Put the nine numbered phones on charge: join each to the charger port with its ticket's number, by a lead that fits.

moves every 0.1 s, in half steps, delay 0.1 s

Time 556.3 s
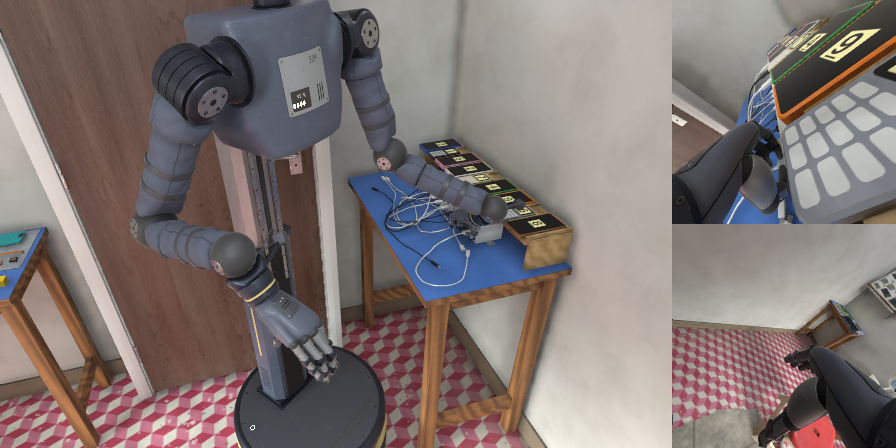C533 R476651387500600500587500451096t515488623i521606624m504606625r487607622l472604602e398619449 L590698539496598517530518406001t516465605i518441608m506455563r490457556l478459551e531625535

hold
hold
hold
L509498504t503491496i502511494
L503498503t499500500i500501500
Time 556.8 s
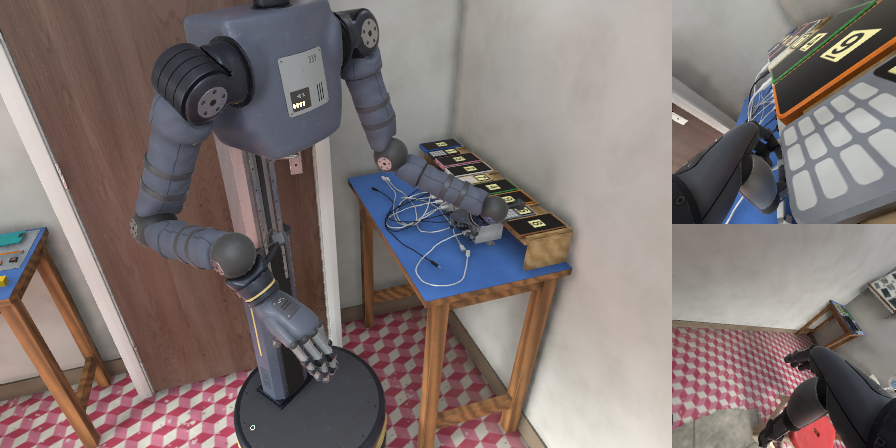C533 R476651387500600500587500451096t515488623i521606624m504606625r487607622l472604602e398619449 L590698539496598517531518406001t517465605i518441608m506455563r490457556l478459551e531625535

L502498502t500501500i500499500
L498500502t501503501i500497500
L486502499497504495500t501504500i500496499
L477504495496506489500
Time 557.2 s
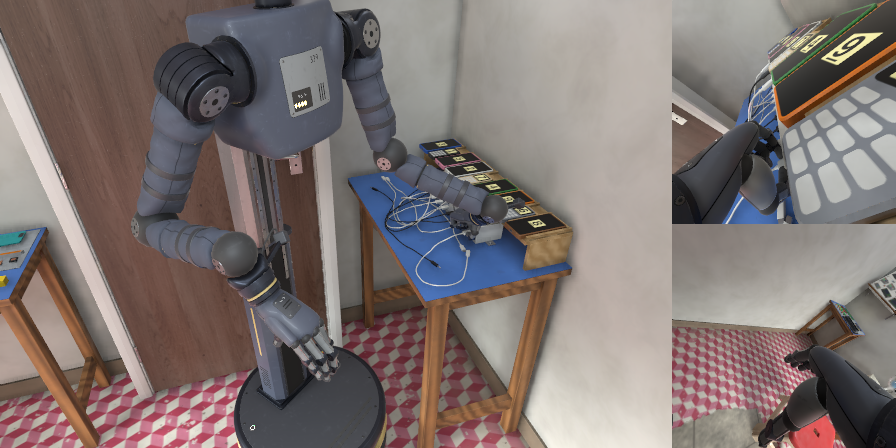C533 R477651387500600500587500451096t515488623i521606624m504606625r487607622l472604602e398619449 L590698539497598517531517406005t516467606i518439608m506455563r490457556l478459551e528626536

L479504495494508482500m500500501
L486502497492508480500m500501505r500502504l501502503e457506529
L490502498493508478500t501500500m500502507r500501504l500502505e460504532
L494502499494508480500m500501507r500502507l500501504e463502527
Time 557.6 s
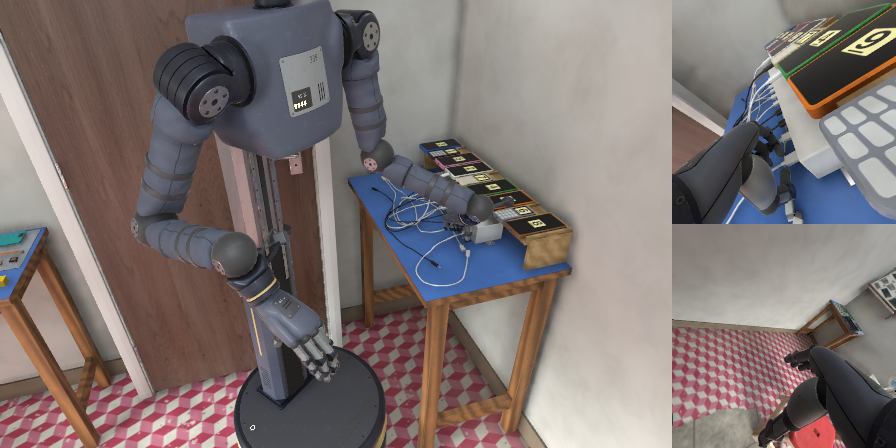C533 R476651387500600500587500451096t515488623i521606624m504606625r487607622l472604602e398619449 L586698538509599513527510404009t517470606i518436608m506456565r490458557l478459552e521627540

L496502499496506489500m500500506l500500502
Lr500501505l501500502
L500500500r500500502
Lt500501501m500499501r500500502l500500502
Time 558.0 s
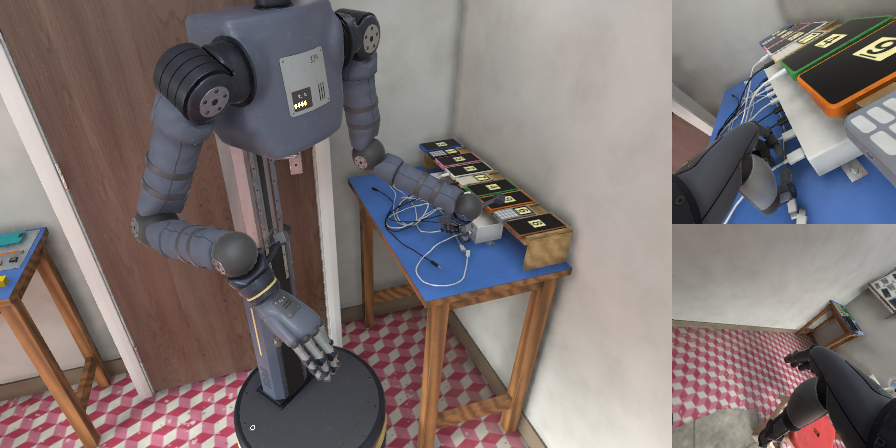C533 R476651387500600500587500451096t515488623i521606624m504606625r487607622l472604602e398619449 L586699538518598510524505403008t517470606i518436608m506457573r490460565l479461557e516628544

Lt500496501i500504500l500500503
Li500505500m500500501
Lt500496500i500505500
Lt500497500i501505500
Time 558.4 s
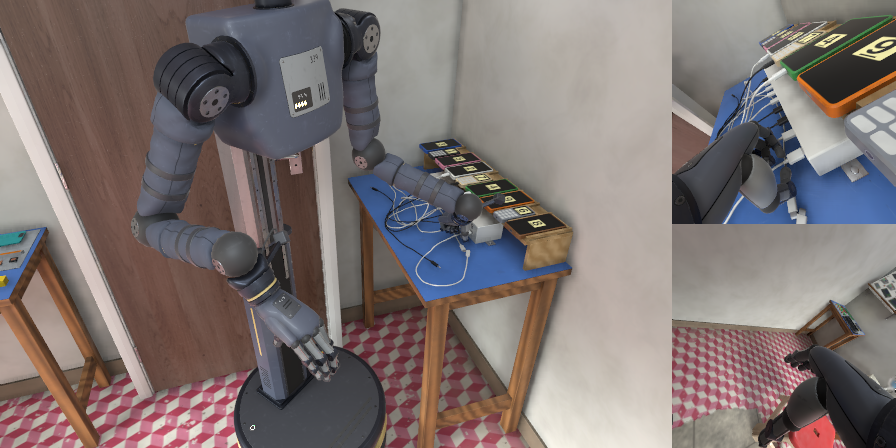C533 R477651387500600500587500451096t515488623i521606624m504606625r487607622l472604602e398619449 L586699538518598510524505403004t517467607i518440608m506457574r490460566l479461560e516628544

Li501505500
Lt500498500i501505500
Lt500498500i500505500
Lt500497499i500505499
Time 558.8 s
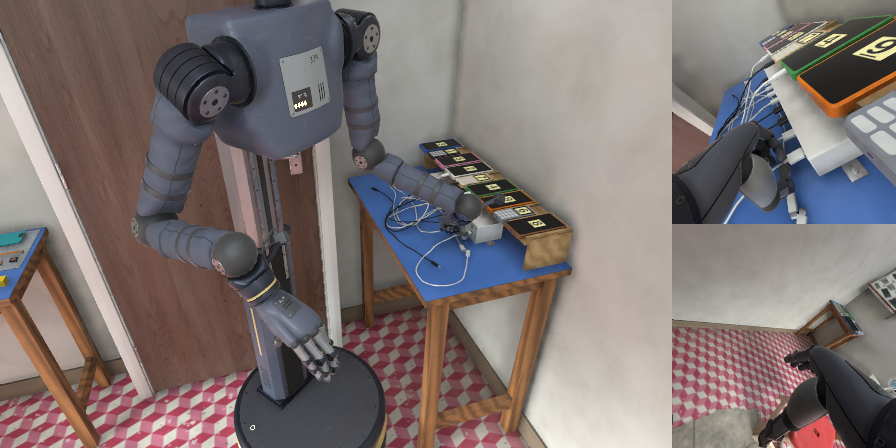C533 R476651387500600500587500451096t515488623i521606624m504606625r487607622l472604602e398619449 L586699538518598510524505403000t517464607i519445608m506457574r490460566l479461560e516628544

Li501505499
Lt500496499i501505498
Lt500495499
Lt500498499i500501499
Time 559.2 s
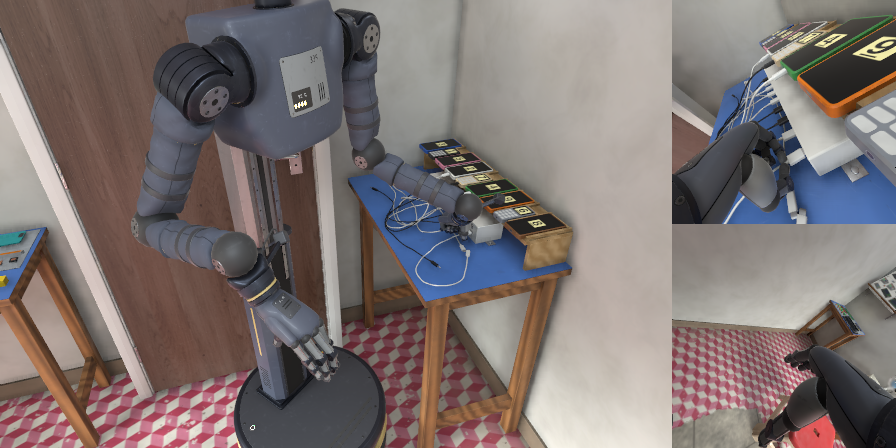C533 R476651387500600500587500451096t515488623i521606624m504606625r487607622l472604602e398619449 L586699538518598510524505403000t517462607i519449608m506457574r490460566l479461560e516628544

Lt502488493i503512492m500500499r500500498l500500499
Lt504477483i505521482m500500497r500500497l500500497
Lt506470475i508527473r500500497l501500497
L502500500i507525474m500500497r500500497
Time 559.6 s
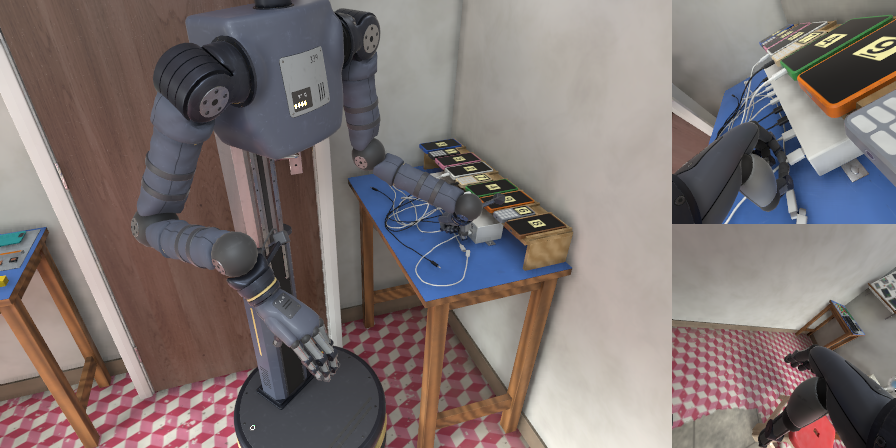C533 R476651387500600500587500451096t515488623i521606624m504606625r487607622l472604602e398619449 L586699538518598510524505403000t517460606i519451607m506457572r490460564l478461558e516628544

Lm500500497r500500497l501499498
Lm500500497r500500497l500500498
L502500500500500498500t505474479i506524478m500500497r500500497l500500498
L506500501500496498500t504477483i505522482m500500497r500500497l500500498
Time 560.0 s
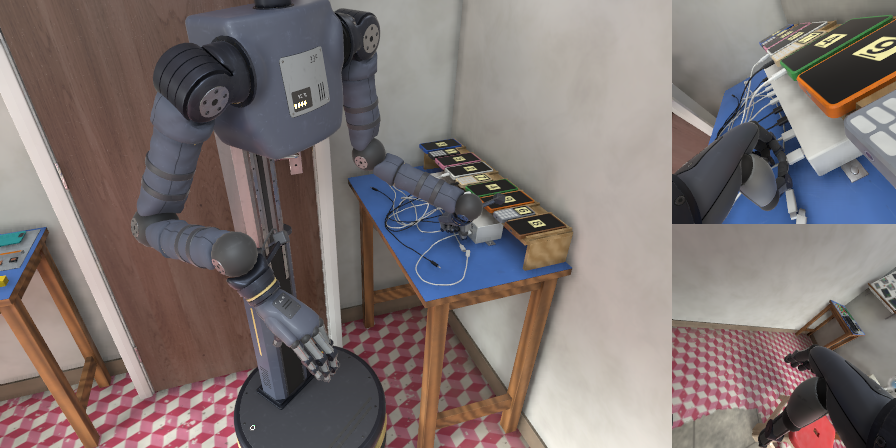C533 R476651387500600500587500451096t515488623i521606624m504606625r487607622l472604602e398619449 L586699538518598510524505403000t517459606i520450607m507457569r490460561l479460555e516628544

L508500500500492500500t504481487i505519486m500500497l500499498
L512500501500492500500t503482488i504517487m500500497r500499497l500499498
L514500501500494500500t504479485i505520484m500500497l500499498
L516500502500494500500t505476482i506522481m500499498l500499498
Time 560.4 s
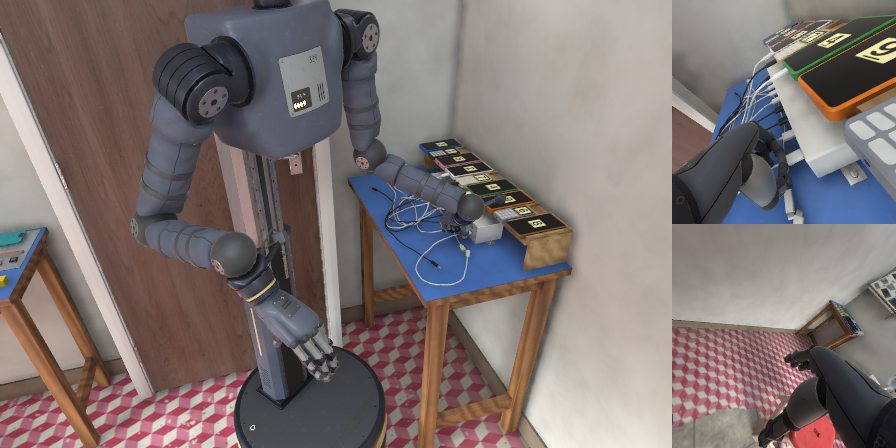C533 R476651387500600500587500451096t515488623i521606624m504606625r487607622l472604602e398619449 L586699538518598511528505404000t517460606i519450608m507457565r490460558l479459553e517628542

L520498502498492500500t505474479i506524478r499499499
L522498503498492498500t506472476i507526474m500499499r499498499
L523498505500492498500t506471474i507527473m500499499
L521500505500492500500
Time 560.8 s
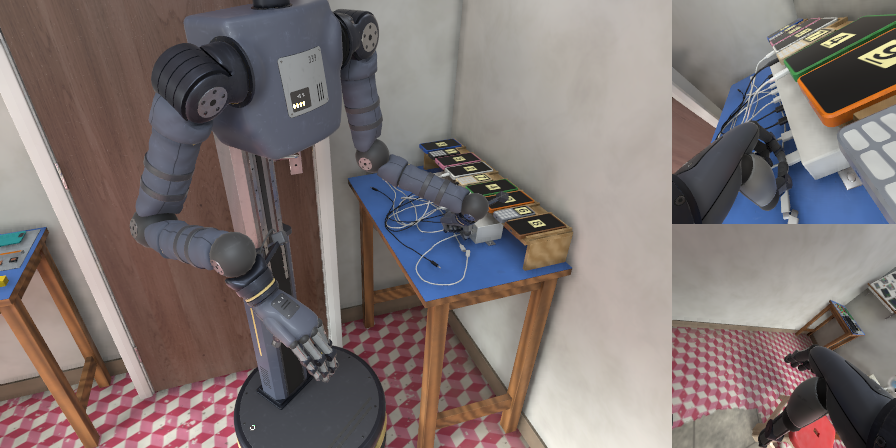C533 R476651387500600500587500451096t515488623i521606624m504606625r487607622l472604602e398619449 L587699538518598511533505406000t517459606i519450608m507456563r490458556l478458551e519628540

L524498503500494500500r500499500
L528498504500494500500t507472475
L529500506500494498500
L529500506500496498500
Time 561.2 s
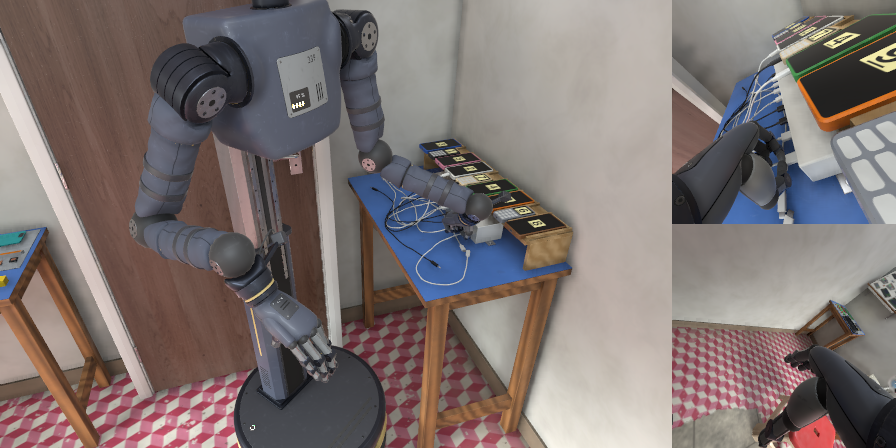C533 R476651387500600500587500451096t515488623i521606624m504606625r487607622l472604602e398619449 L588699538516598513538505408000t517457606i519448607m507455562r490457556l478458551e522627539

hold
hold
L510500502t507474476i508528475
L494500499t505481484i505522483m500501503r500501502l500501501
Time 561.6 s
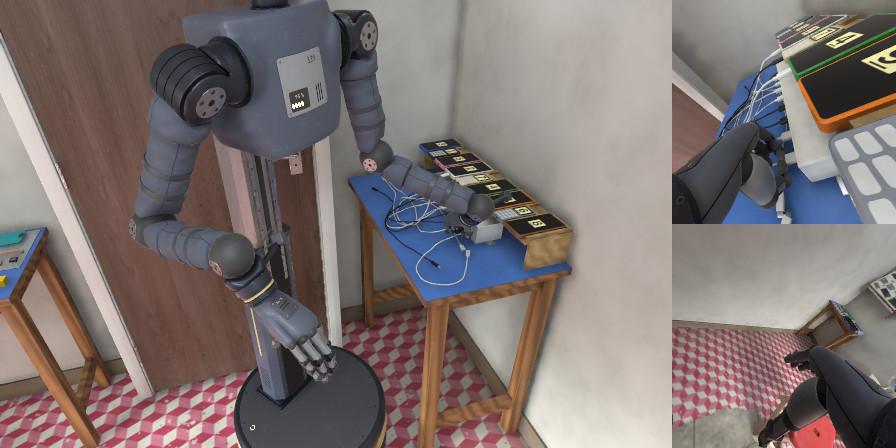C533 R476651387500600500587500451096t515488623i521606624m504606625r487607622l472604602e398619449 L588699538516598513540506409000t516457606i519448607m507455562r490457556l478458551e522627538

L492500498t502497496i501505495m500501507r500501504l501502505
L492500498500504502500t501509500i499492500m500500507r500503507
L489496495500508502500t501511501i499489501m500500508r500502507l501501507
L485490495500510500500t501510502i498489502r500501505
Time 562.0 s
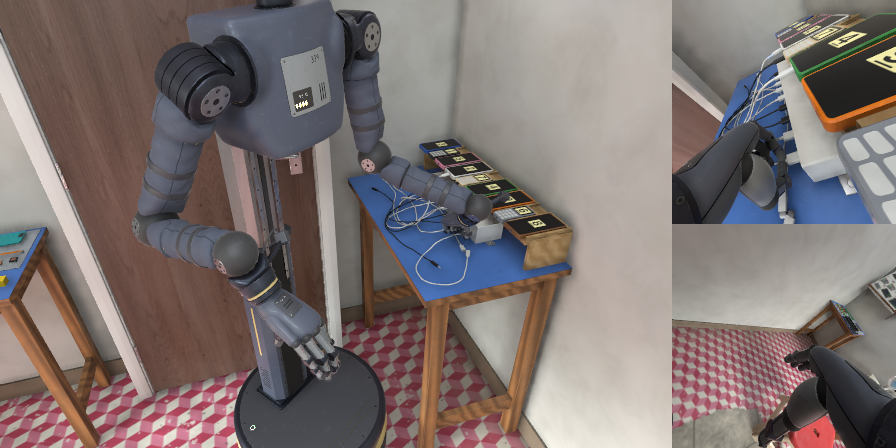C533 R477651387500600500587500451096t515488623i521606624m504606625r487607622l472604602e398619449 L587699538517598513538505408000t517462605i519444606m507456569r490460562l479460555e519628539

L485480493498506500500t500505501i499494501m499501504r500500502l500501502
L490472490498496502500t500501500i500499500r500500502l500500501
L498476481497482503500t500499500i500502500r500500501
L501484476495470505500
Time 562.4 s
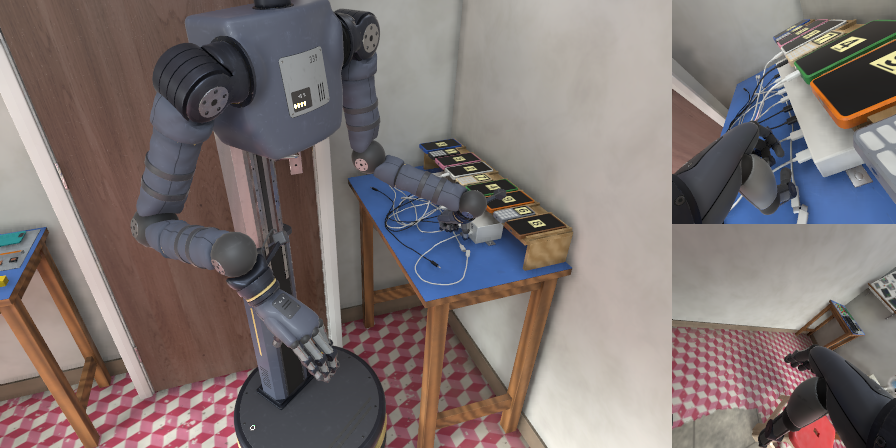C533 R476651387500600500587500451096t515488623i521606624m504606625r487607622l472604602e398619449 L584694536517598511538504407007t517469606i518437608m506457574r490460566l479461559e517628538

L502490472494466507500
L502494472494464507500
L502496472492464507500
L504496472492464507500
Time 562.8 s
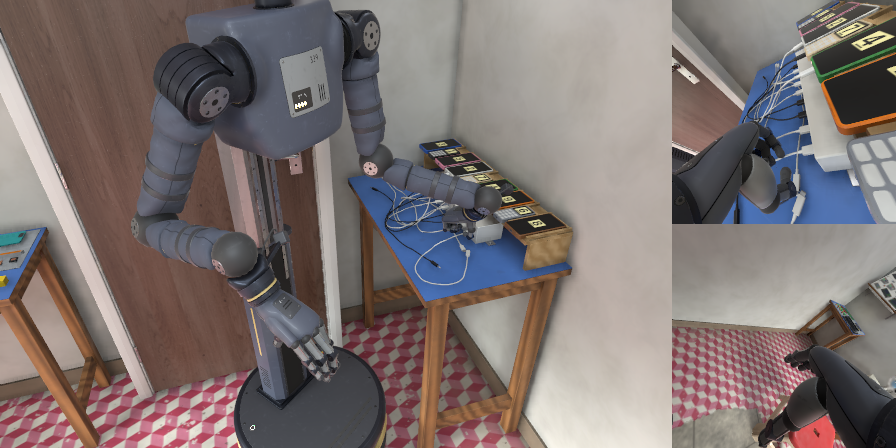C533 R476651387500600500587500451096t515488623i521606624m504606625r487607622l472604602e398619449 L584692530510599510559503420006t518468607i518438608m506457574r490460566l479461560e523628529

L506496473493466505500
L505498470495466505500
L505500470494464507500
L504500472492464507500e538486476
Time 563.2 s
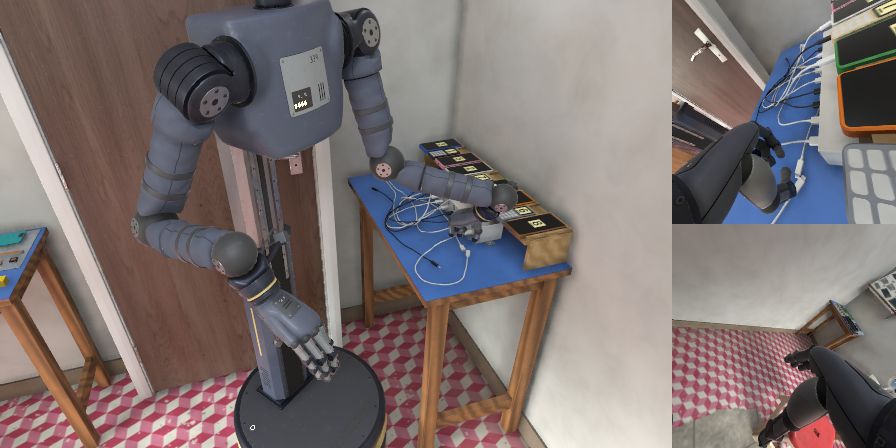C533 R477651387500600500587500451096t515488623i521606624m504606625r487607622l472604602e398619449 L585692524503600507578502437006t518468607i518438608m506457574r490460566l479461560e530625521

L506502475492464507500e535486481
L504504474493466505500
L505506470495474505500
L505512470497480503500
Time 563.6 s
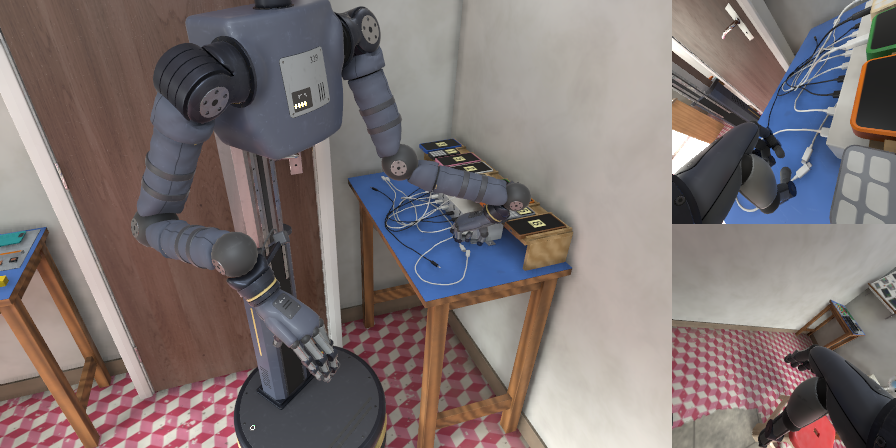C533 R477651387500600500587500451096t515488623i521606624m504606625r487607622l472604602e398620449 L586692518498600503590503457006t518468607i518438608m506457574r490460566l479461560e535623518

L504516480498490502500
L502518492
L500514500
L500506500
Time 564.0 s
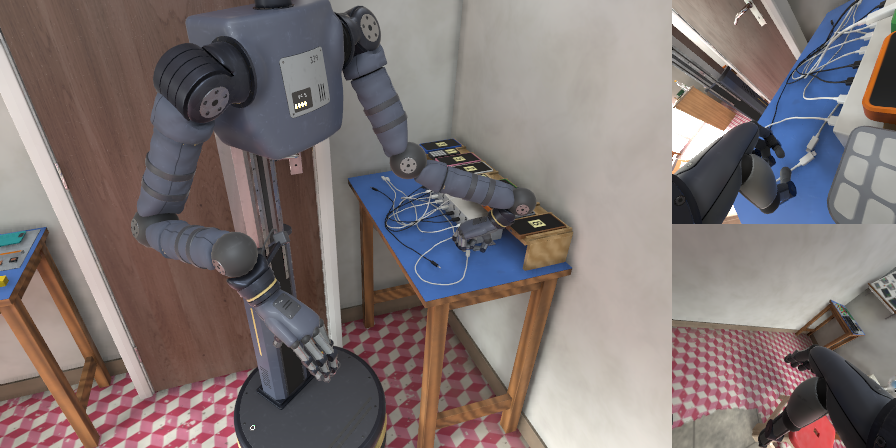C533 R477651387500600500587500451096t515488623i521606624m504606625r487607622l472604602e398620449 L586696514496600501594504465006t518468607i518438608m506457574r490460566l479461560e540621515

L500502500
hold
hold
hold
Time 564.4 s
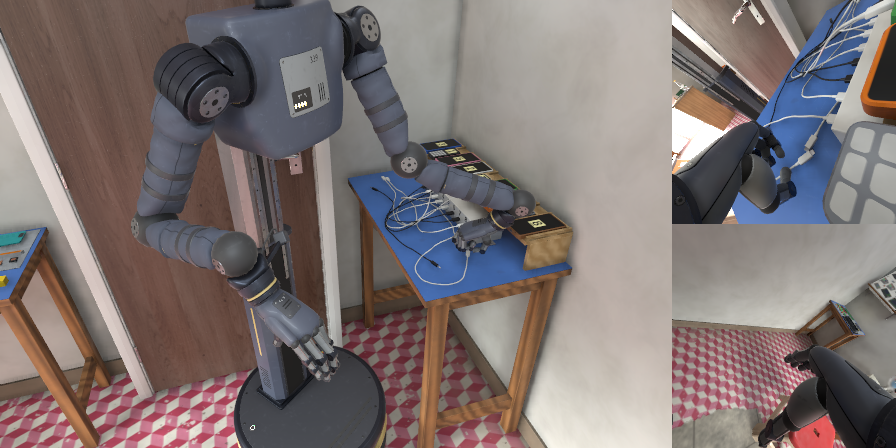C533 R476651387500600500587500451096t515488623i521606624m504606625r487607622l472604602e398620449 L586697514497600501594503465006t518468607i518438608m506457574r490460566l479461560e540621515

L501512513
L503524523502500502500
L505530526
L504528517
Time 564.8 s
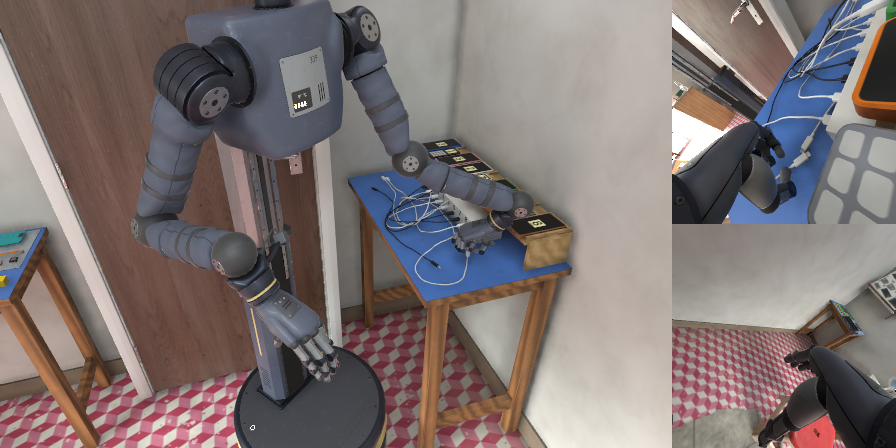C533 R476651387500600500587500451096t515488623i521606624m504606625r487607622l472604602e398620449 L587700517496600502593505465006t518468607i518438608m506457574r490460566l479461560e543619517

L500524508
L500516502
L500508500500500500500
hold
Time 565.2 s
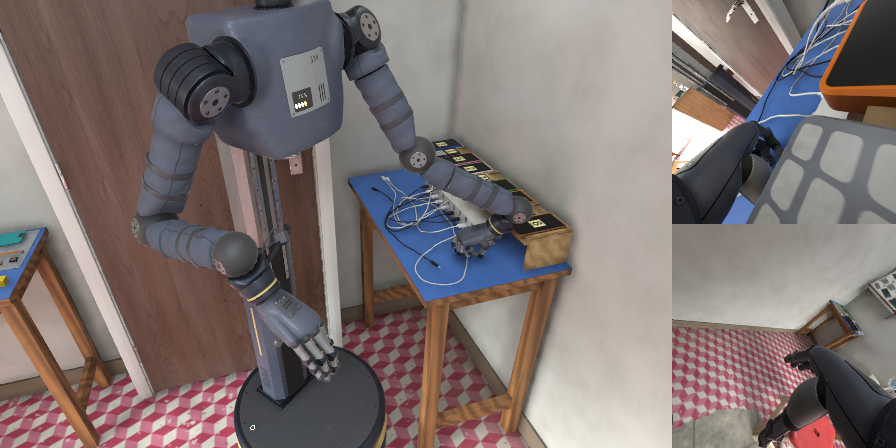C533 R477651387500600500587500451096t515488623i521606624m504606625r487607622l472604602e398620449 L587704519496600502593505465006t518468606i518438608m506457574r490460566l479461560e546618517

hold
hold
Lt500497500i501505500
hold
Lt500497500i501505500
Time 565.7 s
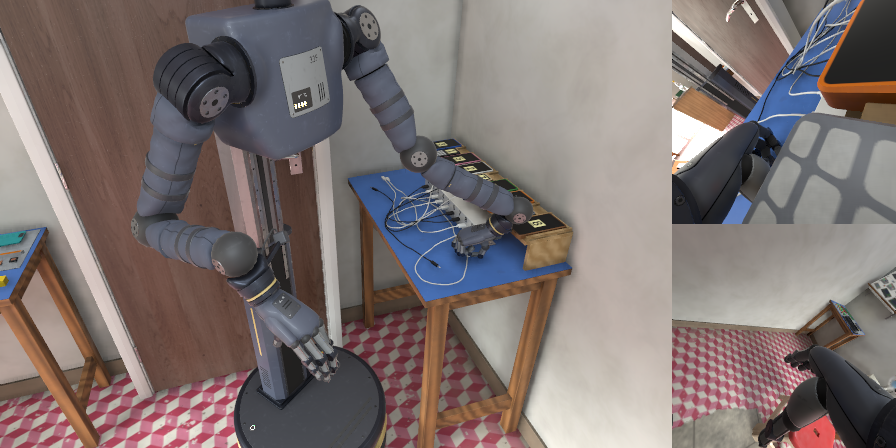C533 R476651387500600500587500451096t515488623i521606624m504606625r487607622l472604602e398620449 L587704519495600502593505465002t517466606i519441608m506457574r490460566l479461560e546618517

Lt500499500i500503500
Lt500500499i500502498m500500499
Lt500498498i500503498m500500497r500499498l500500498
Lr500500497
Lt501497499i501504499m500500497r500500497l501500497
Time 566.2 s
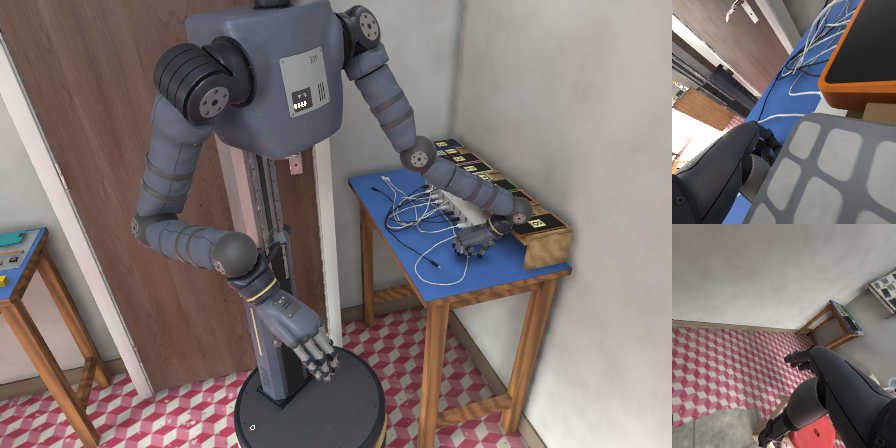C533 R476651387500600500587500451096t515488623i521606624m504606625r487607622l472604602e398620449 L587704519495600502593505465001t517466605i519443607m506457572r490459565l478461558e546618517

Lt501497499m500500497r500500497
Lt501496499i501505498l501499498
L500502500t500495498i500505498m500500497r500499497l500499498
Lt501494497i501506497l500500498
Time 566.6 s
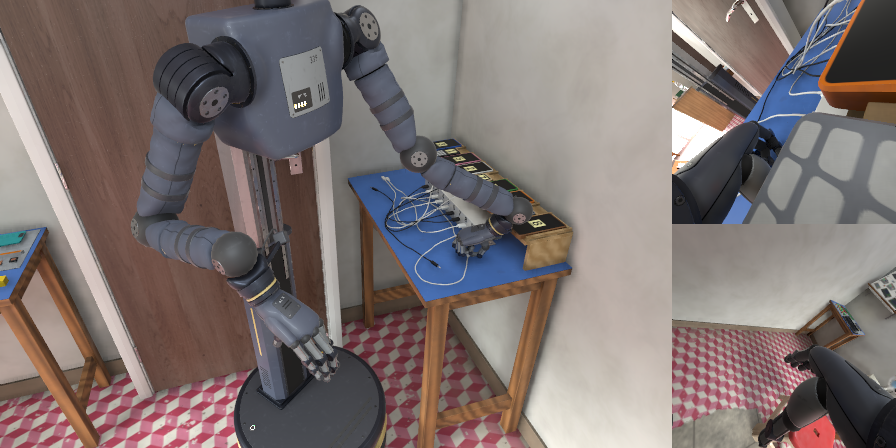C533 R476651387500600500587500451096t515488623i521606624m504606625r487607622l472604602e398620449 L587704519495600502593505465000t518465606i519443608m506457569r490459561l479460556e546618517

Lt501493497m501500497r500499497l500500498
L500494500i502507497m500499498l500499498
L498480502500502500500t501492497m500499499r500499499l500499499
L497464503502510500500t501491496i501509495m500499501
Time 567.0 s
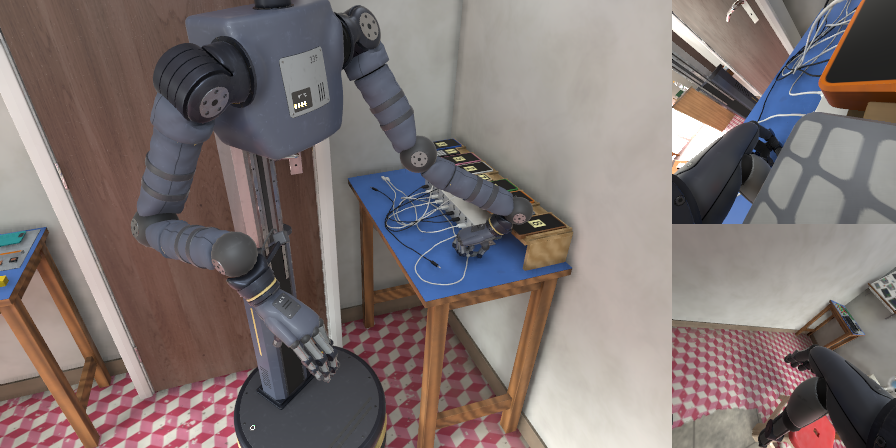C533 R476651387500600500587500451096t515488623i521606624m504606625r487607622l472604602e398620449 L587704519495600502593505465000t518465606i519444608m506456566r490459559l479460553e546618517

L496456507502526502500m500500501r500500501l500500501
L498454510502536502500t501490495i501510494
L500456508502540502500
L502456511502540500500t501489495i501511494e461510483
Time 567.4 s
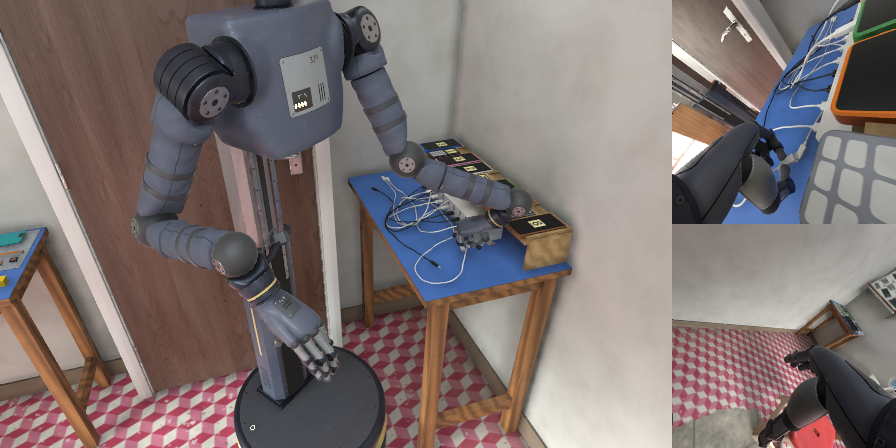C533 R476651387500600500587500451096t515488623i521606624m504606625r487607622l472604602e398620449 L586695520495600503587506450000t518465606i520444608m506456567r490458559l478459554e538622518

L503456515502538500500t501488494i500512493m500500499r499500499l501500499e457508464
L500458518503538503500e459508471
L503460523503540503500t502487493i502513491e465510492
L506464530504540501500e468510513
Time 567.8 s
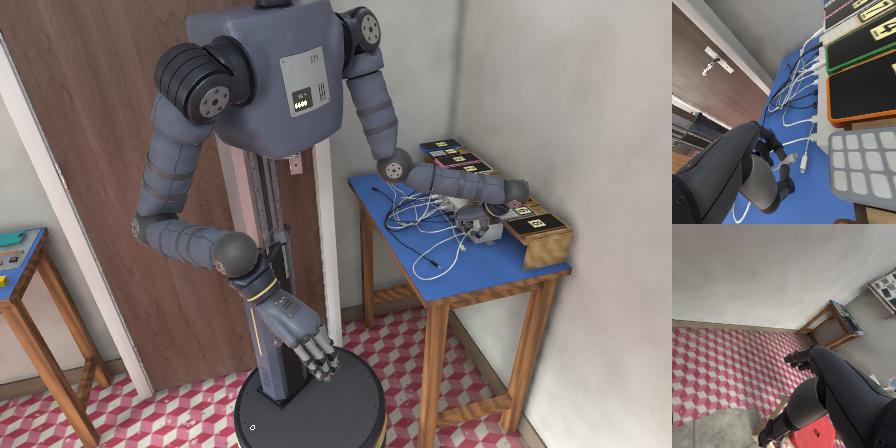C533 R477651387500600500587500451096t515488623i521606624m504606625r487607622l472604602e398620449 L587686523495600506569507428000t518464606i519444609m506456566r490458559l479459553e530624514

L506472536504538501500t502486493i503514491m500500499r500499499l500500499
L507478543502538502500
L509484545502540502500t501485492i503515490m500499498r500499499
L511486543502536500500i503516489r500499499l500499499
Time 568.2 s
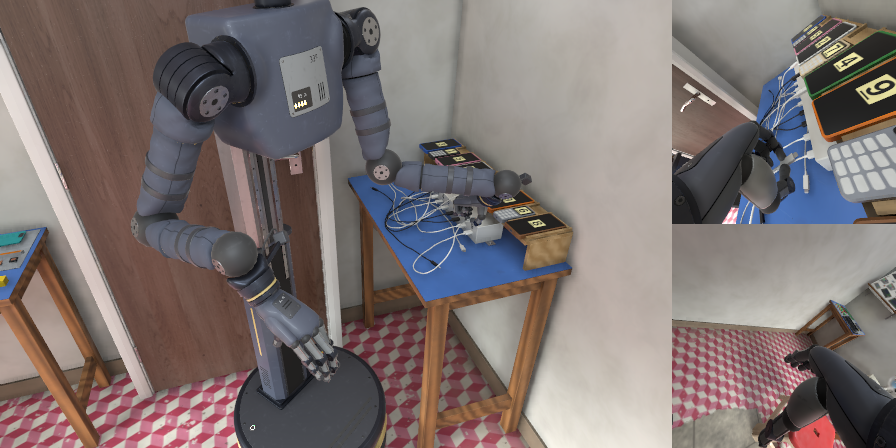C533 R477651387500600500587500451096t515488623i521606624m504606625r487607622l472604602e398619449 L588679532496600509542510410000t518464606i519443609m506456565r490458558l478459552e522627522

L511490543502530500500t501484491
L512492538502520500500
L515498526t502484491i503517488m500500499r500500499
L515500514
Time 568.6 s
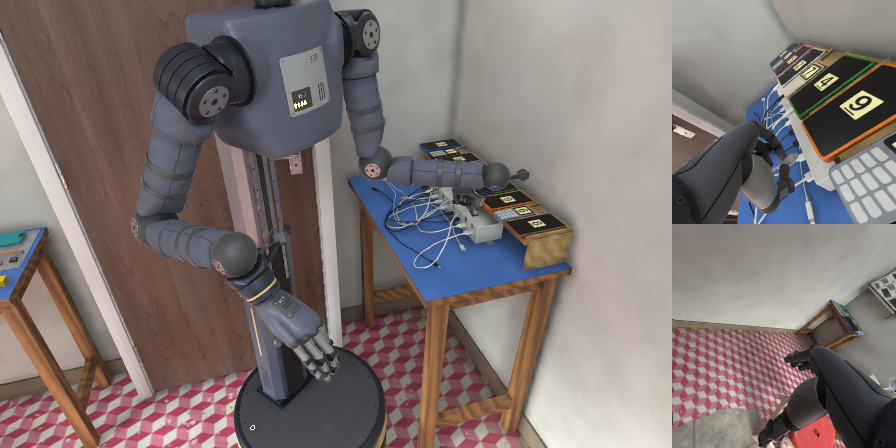C533 R476651387500600500587500451096t515488623i521606624m504606625r487607622l472604602e398619449 L590677540497599511525511404000t518464606i519443609m506455564r490457557l478458551e520628529

L511500506
hold
L500500502
hold
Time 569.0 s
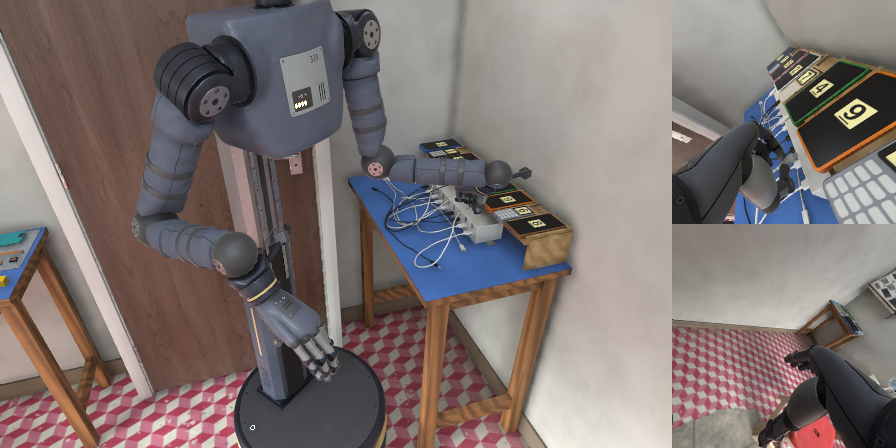C533 R477651387500600500587500451096t515488623i521606624m504606625r487607622l472604602e398619449 L593677541497599511524511404000t518464606i518443609m506455563r490457556l478458551e522628530

hold
hold
hold
hold
L506498499505502497500
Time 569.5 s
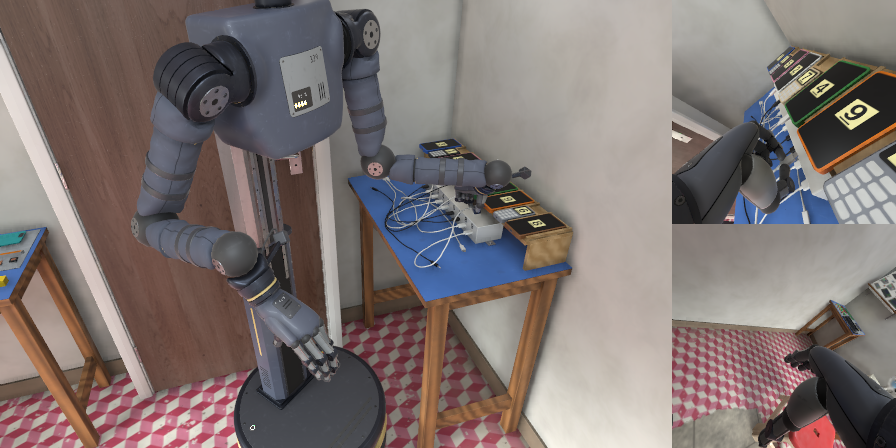C533 R477651387500600500587500451096t515488623i521606624m504606625r487607622l472604602e398619449 L593677542497599511524511404000t518464606i518443609m506455563r490457556l478458551e521628530

L515498499510504494500
L516498502509504496500
L512500501507502497500
L510500502
